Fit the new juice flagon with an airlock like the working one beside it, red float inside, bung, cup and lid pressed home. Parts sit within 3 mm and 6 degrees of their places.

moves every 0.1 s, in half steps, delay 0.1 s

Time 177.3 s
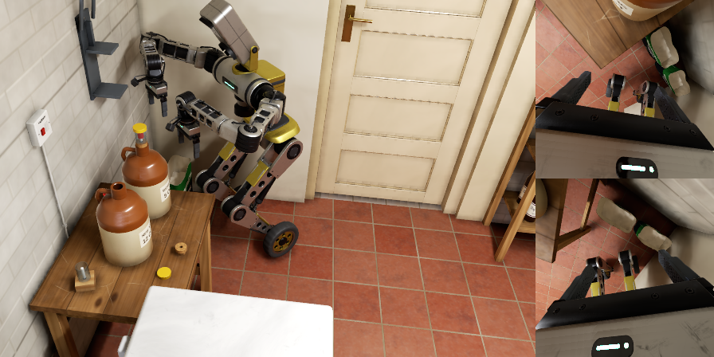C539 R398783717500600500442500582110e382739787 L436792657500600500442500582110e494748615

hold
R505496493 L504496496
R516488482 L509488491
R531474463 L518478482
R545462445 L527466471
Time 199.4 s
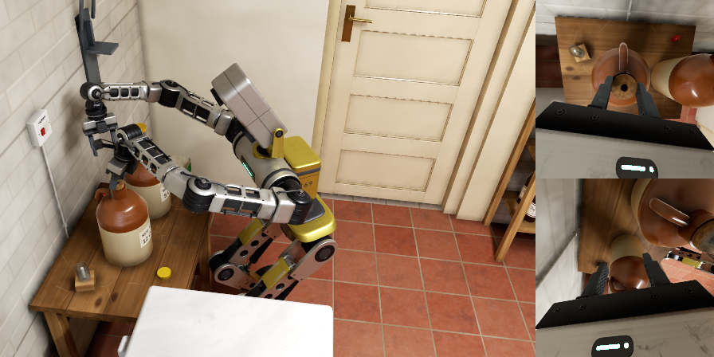C539 R371764610512597479588500548060e420732662 L388765569467594510531500595040e461732519

L496534502
hold
hold
hold
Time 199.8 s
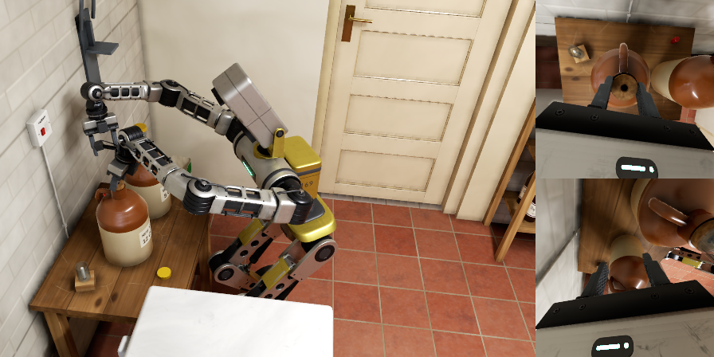C539 R371764610511597479588500548060e420732662 L388766569465593511530500595040e461733519

L498520500
L498512500
L500504500
L500498500
L500496500
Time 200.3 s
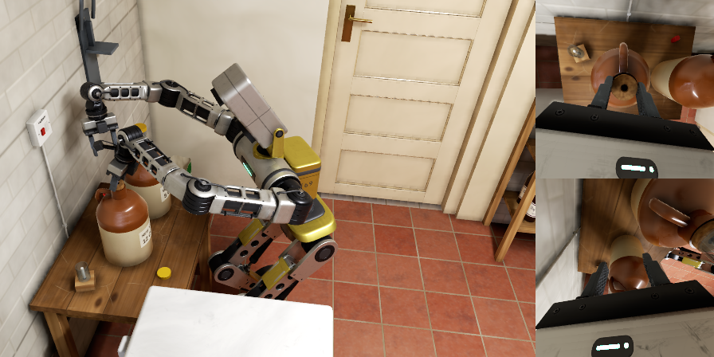C539 R371765610512597479588500548060e420732662 L388766569467594510530500595040e461733519

hold
hold
L500500500
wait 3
L500500500500500500526
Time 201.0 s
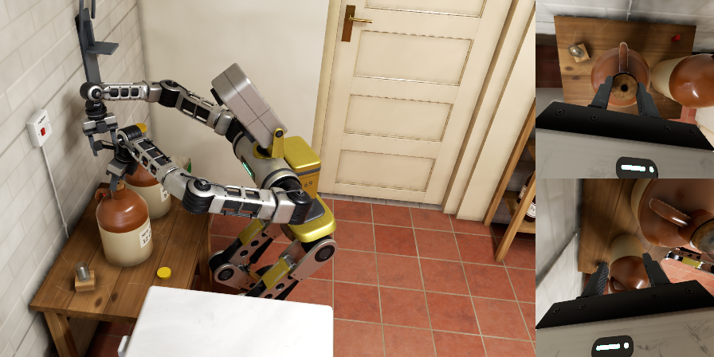C539 R371764610512597479588500548060e420732662 L388766569467594510530500595040e461733519

hold
hold
hold
L500494500
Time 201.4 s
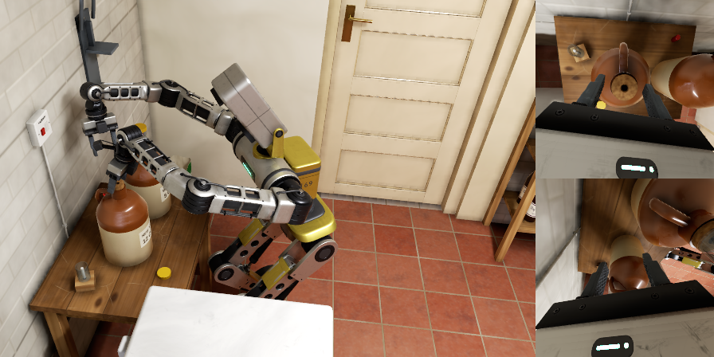C539 R371764610512597479588500548060e420732662 L388766569467594510530500595066e461733519

L500478498
L495462492
L486452479
L472458461500500502500
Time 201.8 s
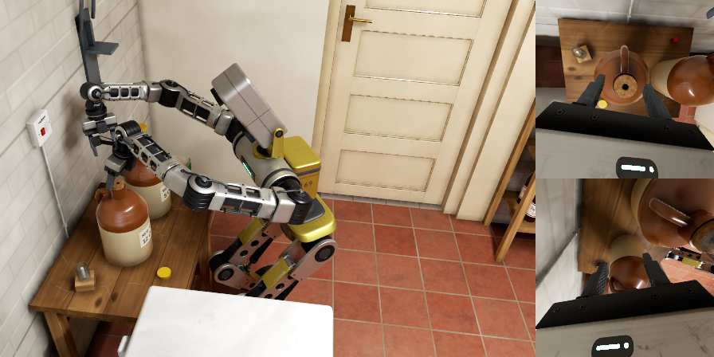C539 R371764610512597479588500548060e420732662 L388760568467594510530500595066e461731521

L458480442503498506500
L449506427503494508500
L444530423503494508500
L447548427501494508500
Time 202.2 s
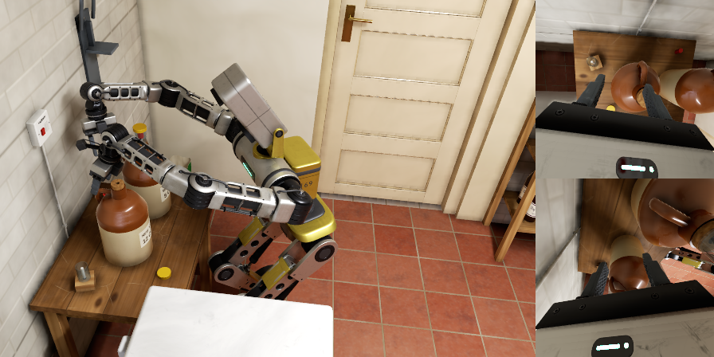C539 R371764610512597479588500548060e420732662 L378758554463592511528500596066e461730521

L451562434501494510500
L458570440503494510500
L465578445503492510500e502542464
L469586455501492510500
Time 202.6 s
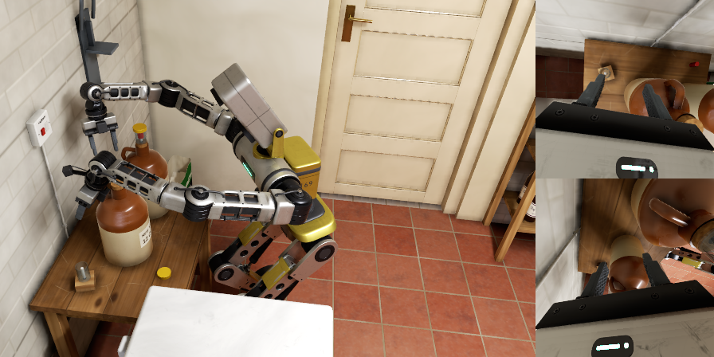C539 R371764610512597479588500548060e420732662 L368772541457590511524500597066e460738517

L476590464501494510500
L479594468503496510500
L481596470503496508500
L483594473501496506500
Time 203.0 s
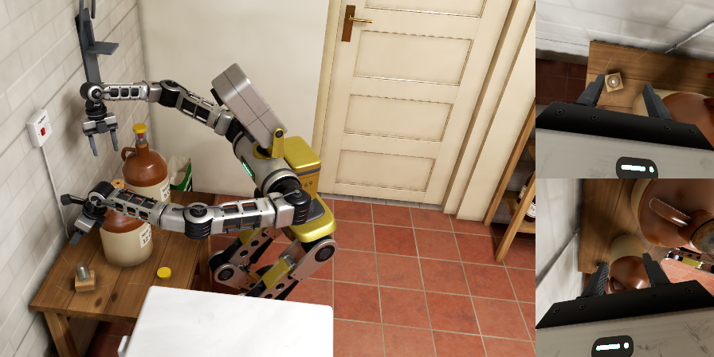C539 R371764610512597479588500548060e420732662 L363791532450586510520500598066e460749511

L486584479
L490570485
L495550494
L498532498
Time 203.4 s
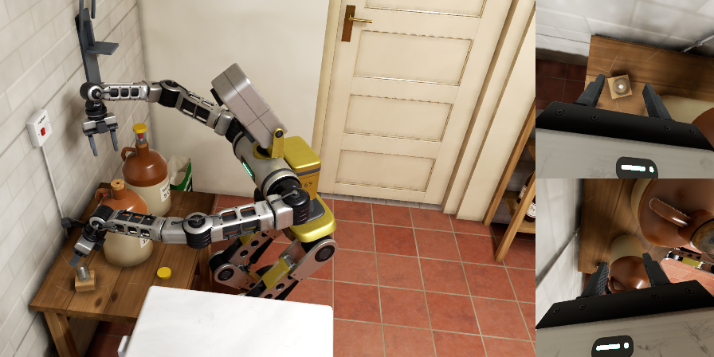C539 R371764610512597479588500548060e420732662 L361809528449585510518500598066e460759512

hold
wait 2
L500500500
L500502500
L500514502
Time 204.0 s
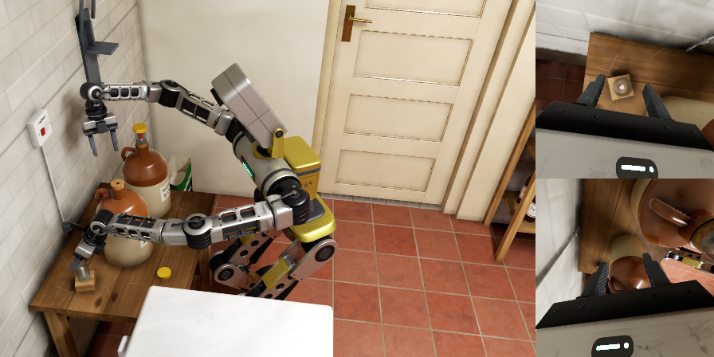C539 R371764610512597479588500548060e420732662 L360811528449585509518500598066e460761513

L500528502
L500542502
L500550502
L500550502
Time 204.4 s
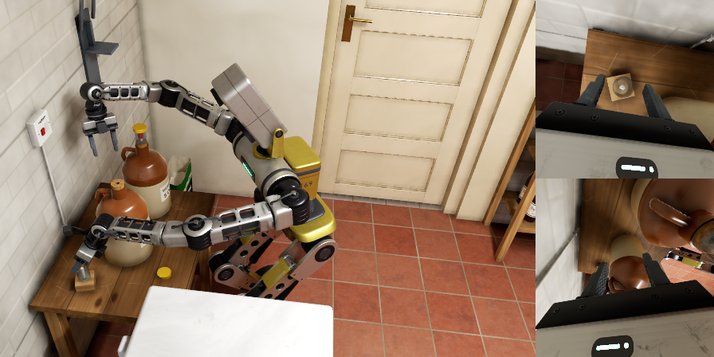C539 R371764610512597479588500548060e420732662 L360817529449585509518500598066e460764514

L500540500
L500522500
hold
hold
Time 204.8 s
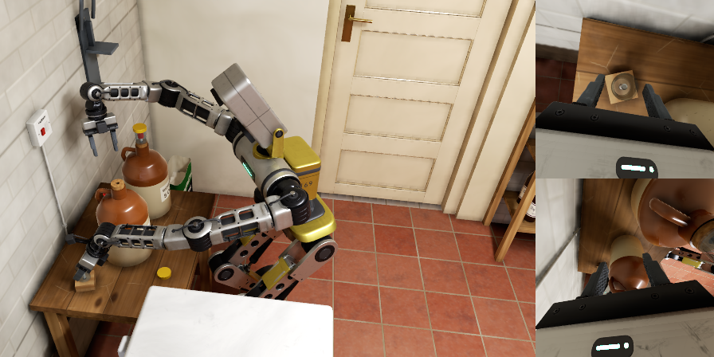C539 R371764610512597479588500548060e420732662 L360825529449585510518500598066e460768517

L500502500500500500460
L500502500500500500460
L500500500500500500460
L500500500500500500490
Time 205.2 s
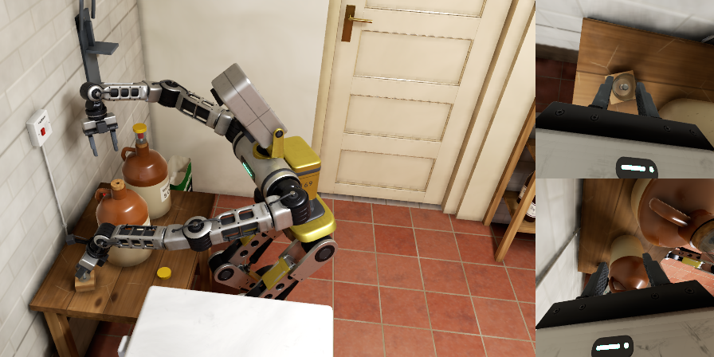C539 R371764610512597479588500548060e420732662 L360825529448585509518500598039e460768517

L500498500500500500490
L500488500500500500490
L500474498e501480486
L500460498
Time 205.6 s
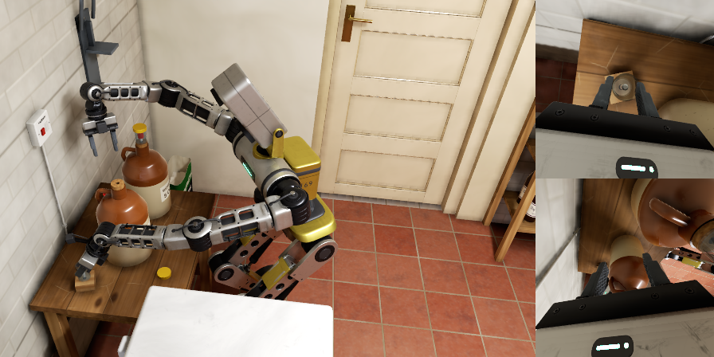C539 R371765610512597479588500548060e420732662 L360824529448585510518500598038e460768517

L500450502
L505436506
L509420509
L514408519
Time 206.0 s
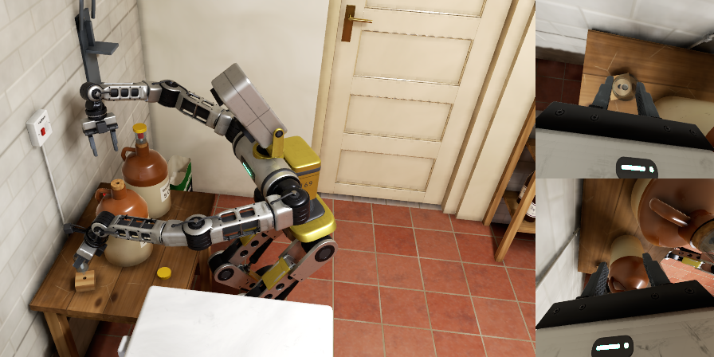C539 R371765610512597479588500548060e420732662 L361811529448585509518500598038e460762512

L518404524
L519402526e505444485
L521402530
L521404532
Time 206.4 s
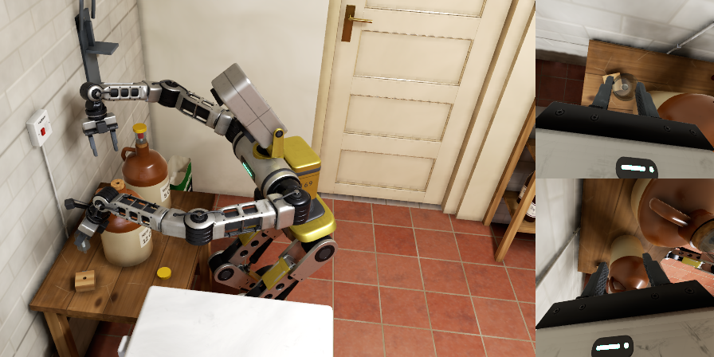C539 R371764610512597479588500548060e420732662 L365791535448585509518500598038e461751507

L521404532
L521404534
L523404534
L526406536e506444520
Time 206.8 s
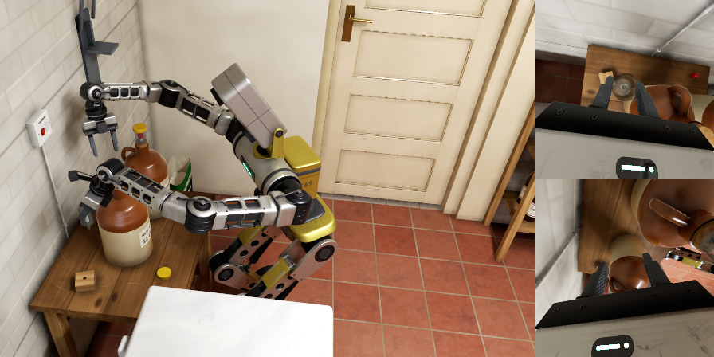C539 R371765610512597479588500548060e420732662 L370770542448585509518500598038e462741508

L526408540
L528410543
L531414547
L538426557
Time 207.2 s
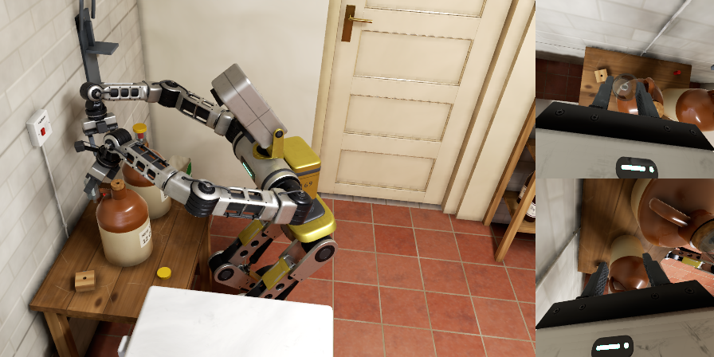C539 R371764610512597479588500548060e420733662 L376750550448585509518500598038e464729513

L545442566
L547472568
L542504562e506486501
L530524543
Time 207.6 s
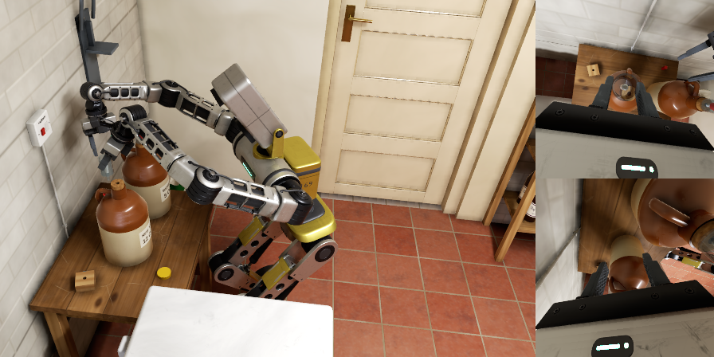C539 R371764610512597479588500548060e420732662 L385740564448585509518500598038e465722518

L516526523
L505520508
hold
hold
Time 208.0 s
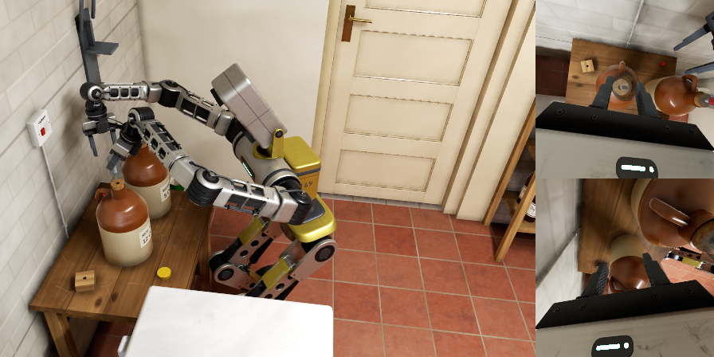C539 R371765610512597479588500548060e420732662 L388745569448585509518500598038e465722516

L500500500
hold
L502508500
L502516500
L500524500
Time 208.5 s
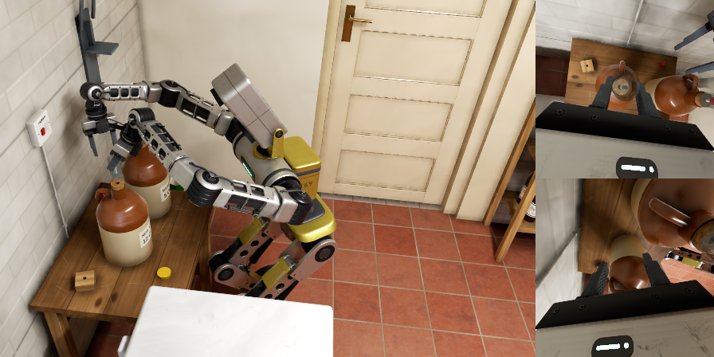C539 R371764610512597479588500548060e420732662 L388746569448585509518500598038e465723516

L500528500
L500528498
L500530500
L498528500
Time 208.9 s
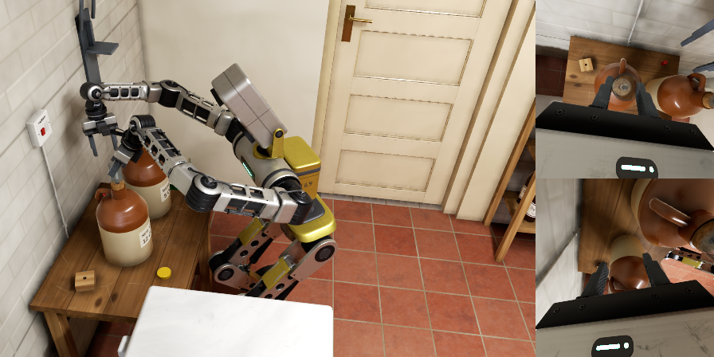C539 R371764610512597479588500548060e420732662 L388752569448585509518500598039e465726514

L498528500
L498526500
L496532500
L496534500
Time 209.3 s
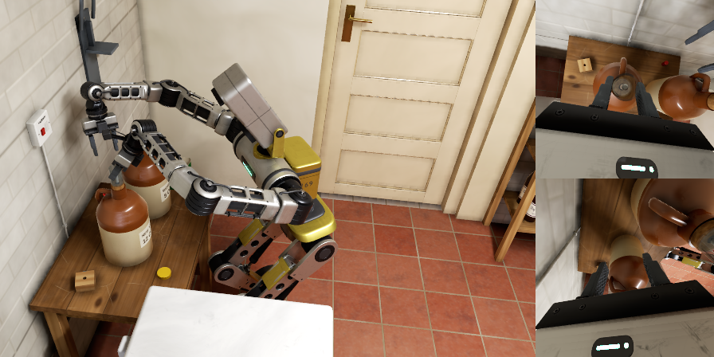C539 R371764610511597479588500548060e420732662 L388755569447584510518500598039e464728512

hold
hold
L496524500
L498514500
L500506500
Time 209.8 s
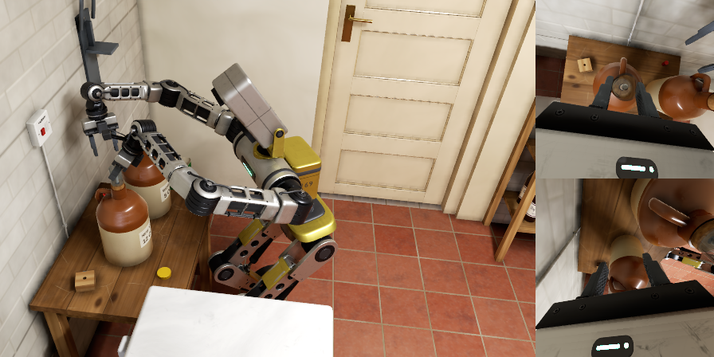C539 R371764610512597479588500548060e420733662 L388755569448585510518500598038e464728513

L502498500
hold
L502496500
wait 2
L502496500500500498524
